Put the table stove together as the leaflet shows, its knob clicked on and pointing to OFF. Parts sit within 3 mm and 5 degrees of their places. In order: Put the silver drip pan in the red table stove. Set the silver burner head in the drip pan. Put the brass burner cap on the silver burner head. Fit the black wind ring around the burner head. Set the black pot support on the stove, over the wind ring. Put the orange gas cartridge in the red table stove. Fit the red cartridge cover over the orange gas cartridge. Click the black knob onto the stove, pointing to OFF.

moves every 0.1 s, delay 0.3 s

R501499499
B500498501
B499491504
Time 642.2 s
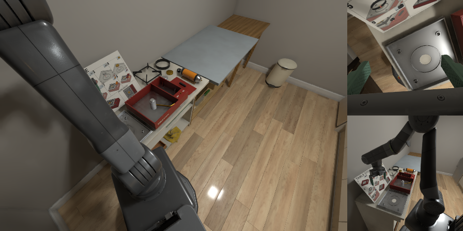C554 R396620365500600500587500550110e442507306

R501500500 B498482509
B498472513
B497464517
B497456520
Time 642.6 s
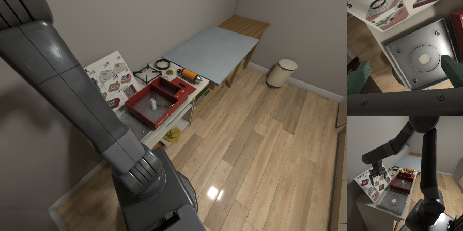C553 R396620365501600500587500550110e442507306

B496449524
B496443527
B496438529
B496434530
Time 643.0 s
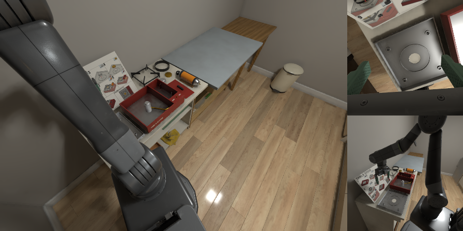C553 R396620365500600500587500550110e440507305

B495431532
B495430533
B495430534
B496430533
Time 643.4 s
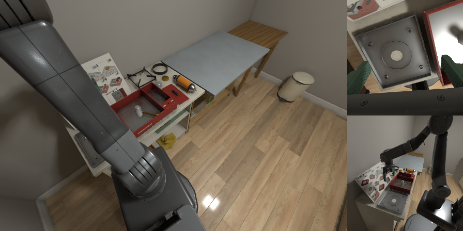C554 R396620365500600500587500550110e439507305

B496432532
B496436530
B496440528
B496446526
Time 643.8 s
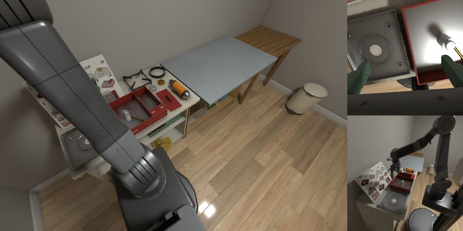C553 R396620365500600500587500550110e441507306

B496452523
B496459519
B497467515
B498476511
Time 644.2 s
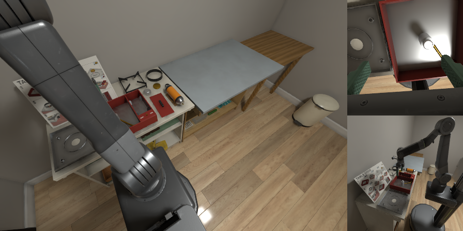C554 R395620365500600500587500550110e441507305

B499485507
hold
hold
hold
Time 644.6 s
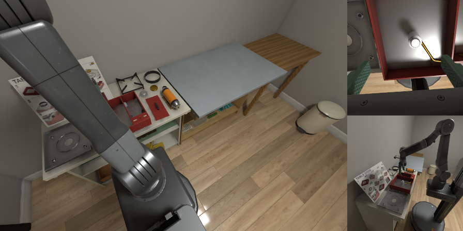C554 R395620365500600500587500550110e441507305

R492505494500500500460 B500499500
R484511489500500500460
R474518483500500500460
R466523479
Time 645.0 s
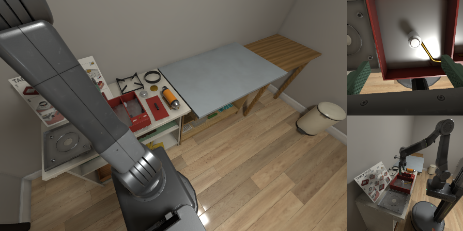C554 R395620365500600500587500550110e442507306

R461526476500500500460
R461526475500500501460
R461526475500500501460
R461526475500500501477
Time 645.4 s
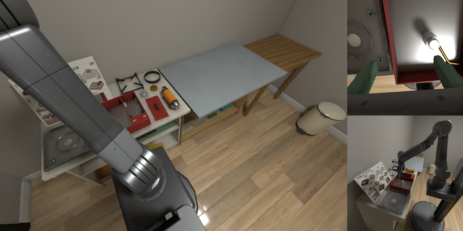C554 R385627359501600500587500550087e433510306

R461527475
R461527475
R461526475
R461526475
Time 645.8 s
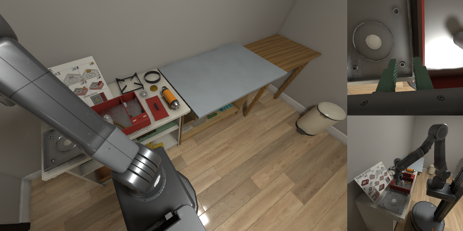C554 R366640347500600500587500550024e420516306

R462526476
R462526476
R462525476
R462525476
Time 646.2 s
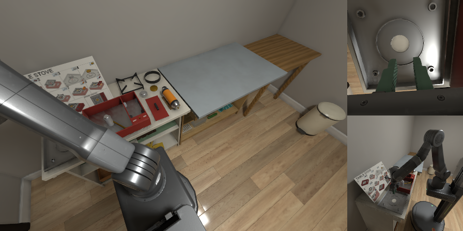C554 R349652336501600500587499550024e405525303

R467522479
R473518482
R481512487
R488508492
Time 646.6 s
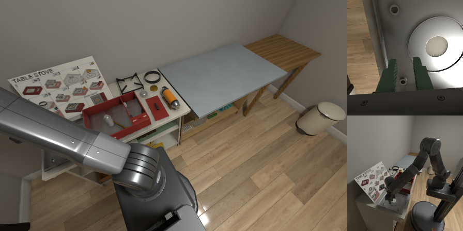C553 R332664326501600500587499550024e392537299

hold
R500500499
hold
hold
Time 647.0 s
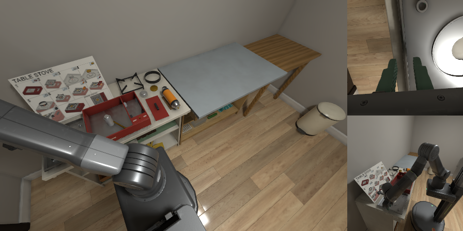C553 R324669322500600500587500550024e385544296

hold
hold
hold
R502498499
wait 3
R501505501
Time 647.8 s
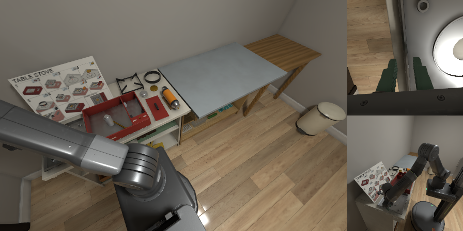C553 R324669322500600500587500550024e385544295

R500512501
R500515501
R501513500
R502510500
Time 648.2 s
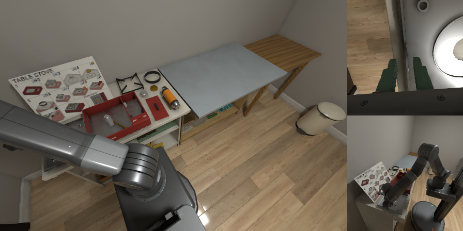C553 R324670322500600500587500550024e385545296

R501507500
R501503500
hold
hold
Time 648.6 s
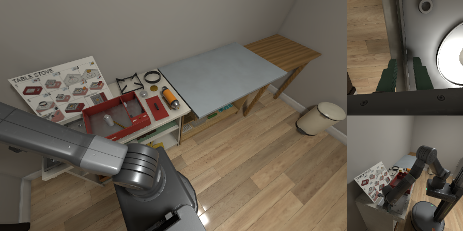C553 R324676322500600500587500550024e382548296

R501499499500500500476
hold
hold
R501499500
hold
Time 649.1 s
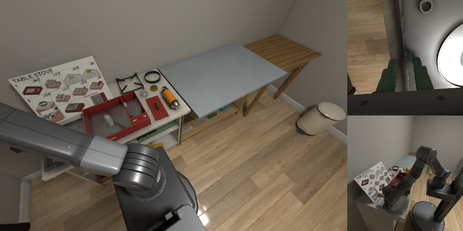C553 R324676322500600500587500550024e382549296

hold
hold
hold
R501489500
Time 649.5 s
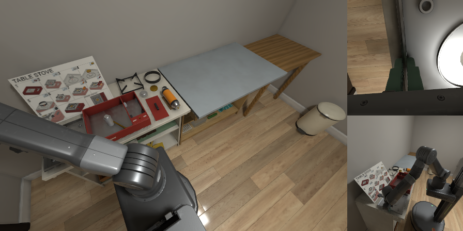C553 R324677322500600500587500550006e382549296

R501477500
R501462500
R502453500
R504448501
R508450503
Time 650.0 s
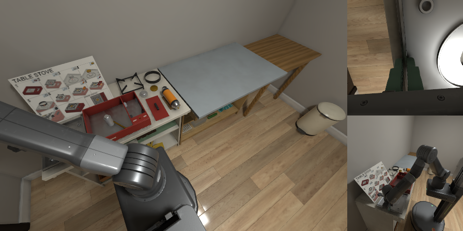C554 R324672322499600499587501550006e384546296

R519459509
R531471516
R541485521
R546494524
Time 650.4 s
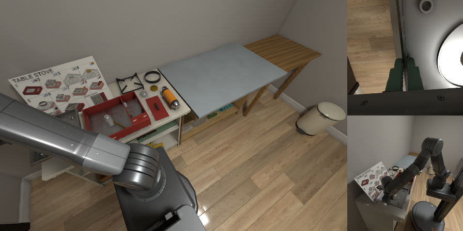C553 R326652323499600500587501550006e393535295

R547500524
R547501524
R547501524
R547501524
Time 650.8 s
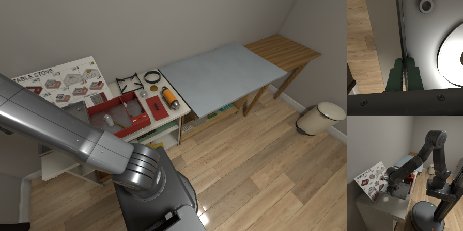C553 R338645329499600499587501550006e404525299

R547503524
R545505523
R539507520
R532508516
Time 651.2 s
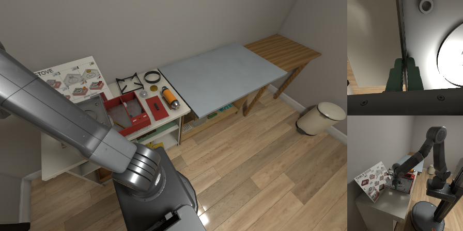C554 R358646340499600499586501550006e413520304

R521508510
R511508505
R505505501
hold
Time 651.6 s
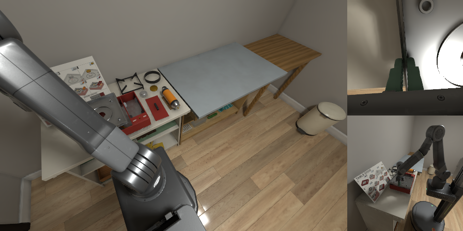C554 R376649350499600499587501550006e418518310

R502498499501500499500
hold
hold
R501504500501500499500
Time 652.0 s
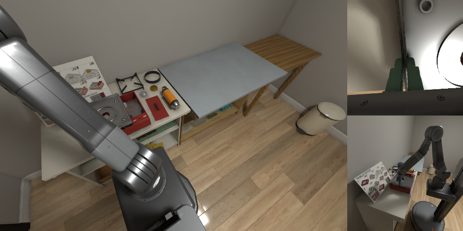C554 R379652351499600499587501550006e418519311

R501509500
R501511499
R501509499
R502507500
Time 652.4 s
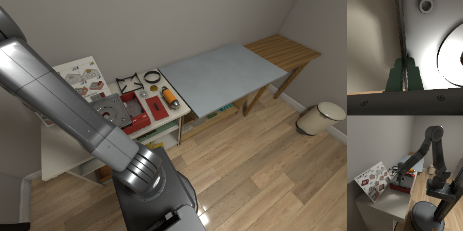C554 R379652351500600500587500550006e417519311

R501506500
R501503500
hold
hold
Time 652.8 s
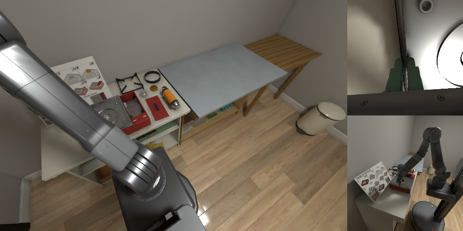C554 R379657351500600500587500550006e414521313

R502499500500500500512
hold
hold
hold
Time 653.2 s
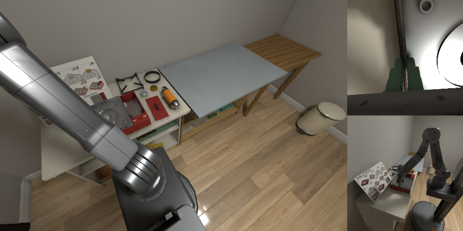C554 R379658351500600500587500550006e414522313

hold
hold
R501490499
R501480500
R505475505
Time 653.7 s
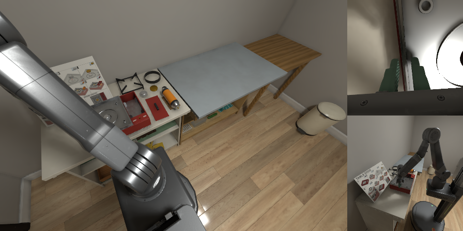C554 R379658351500600500587500550018e414522313

R511478511
R521485523
R530491534500500500540
R535496540500500500540
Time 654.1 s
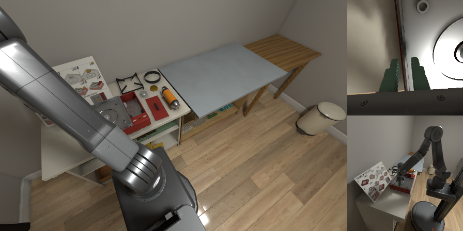C553 R380652352500600500587500550018e418519312

R535498540500500500540
R535501540501500500540
R535502540501500500528
R535502541
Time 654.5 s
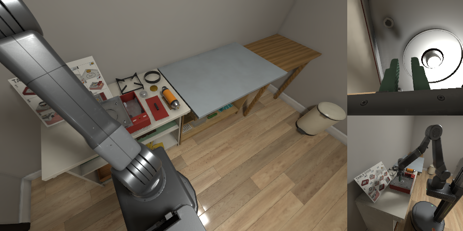C554 R391647365500600500587500550022e425517317

R535502541
R536502540500500499500
R535502540
R535502540
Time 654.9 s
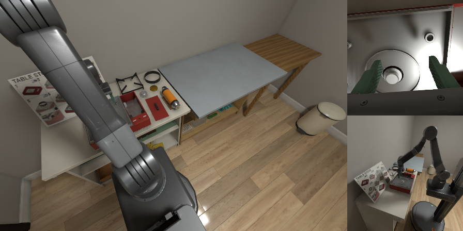C554 R405648382499600500587501550072e431519328

R534502540
R535502540
R535502540
R534504540
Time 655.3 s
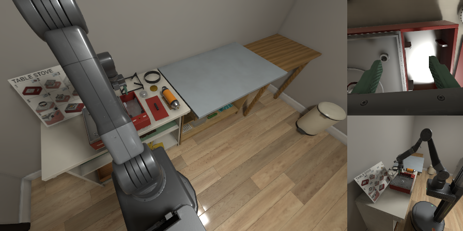C554 R420649400500600499586500550072e437523339

R533508539
R529517534
R524525527
R514531515
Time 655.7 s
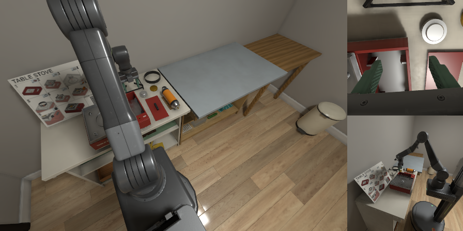C554 R435651417500600499586500550072e444529350

R505532505
R500525500
R499516499
R500507498
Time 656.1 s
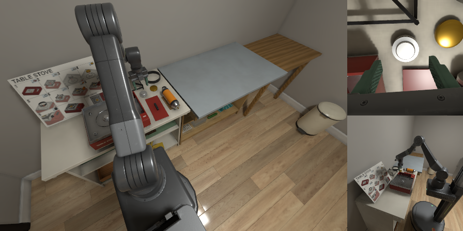C554 R445661429500600499587500550072e447539361

hold
R500499499
hold
hold
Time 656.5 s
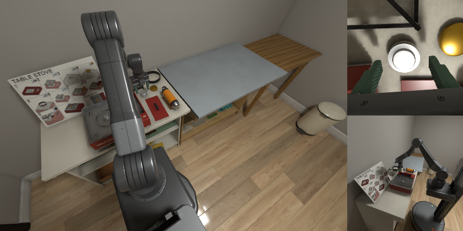C554 R445669429500600500586500550072e447544364

hold
R499499498
R498499498
hold
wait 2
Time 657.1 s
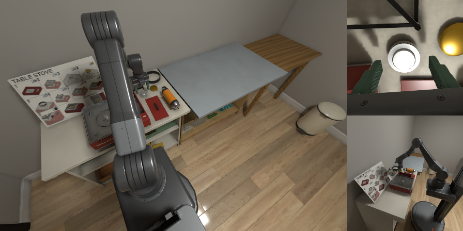C554 R445669429500600500587500550072e446544364

R500506498
R500512498
R500515498
R500514499
R500511499
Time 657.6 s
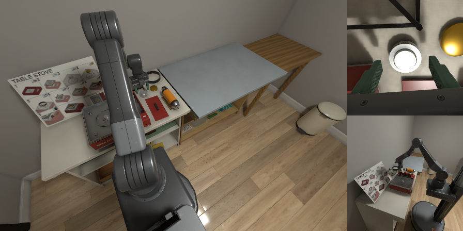C554 R444670429500600500587500550072e446544365

R500507499
R500503499
hold
hold
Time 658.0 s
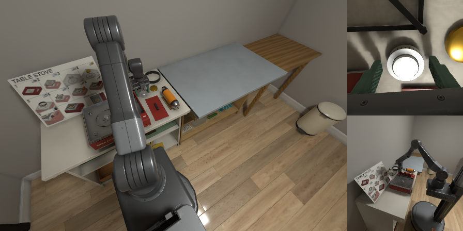C554 R445676429500600500587500550072e445548367

R500499499500500500460
R500499499500500500460
R500499499500500500460
R500499499501500500460
R500499499501500500490
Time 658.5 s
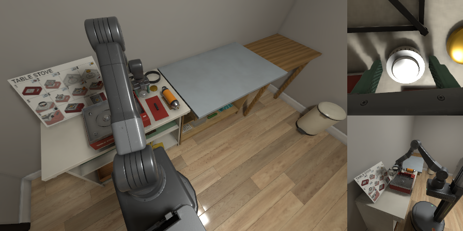C554 R445677429500600500587500550072e445548368

R500499499500500500490
R500499499500500500490
hold
hold
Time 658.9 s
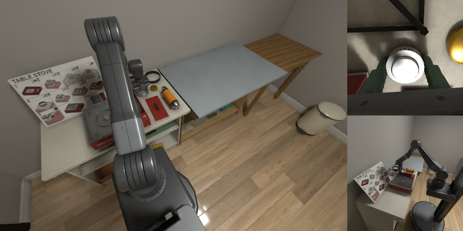C554 R445677429500600500586500550054e445548367

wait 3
R500488499
R500475499
R500459499
R499450497
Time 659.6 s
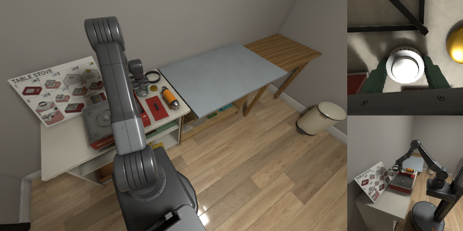C554 R445677428500600500586500550054e445548367

R493450488
R485458476
R477471464
R472483457
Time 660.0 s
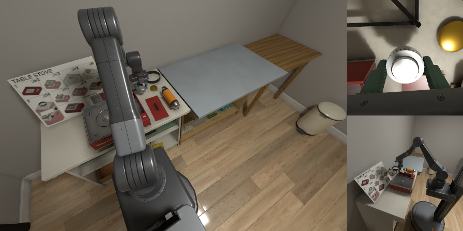C554 R444662428500600500587500550054e447539361

R469491453
R469494452
R469496452
R470496452
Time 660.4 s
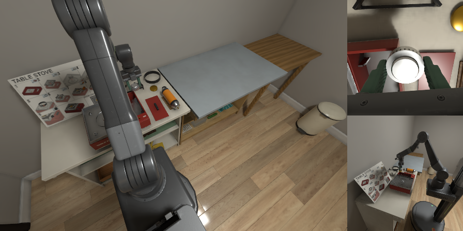C554 R436649415500600501587499550054e444527347

R470496452
R470497452
R469500452
R470502453
